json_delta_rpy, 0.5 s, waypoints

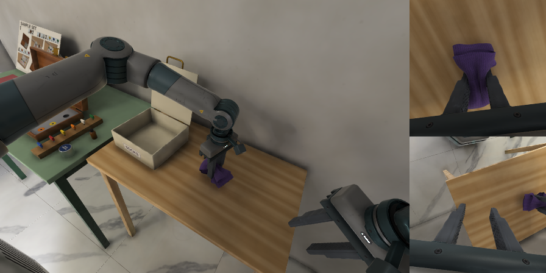R 476 -301 981, 14 32 -94, 33 88 35, 49. L 601 -5 836, 0 0 -100, -98 21 0, 28. Base. Camera 193 -191 1405, 64 38 -67, 57 -82 8

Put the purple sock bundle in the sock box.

{"right": {"position": {"x": -0.3, "y": 0.1, "z": 0.1}}, "left": {"position": {"x": -0.3, "y": 92.0, "z": 87.2}, "rotation": {"roll": 0.0, "pitch": -0.2, "yaw": 3.2}}, "base": {"forward": 0.1, "left": -0.1, "turn_left": 0.0}}
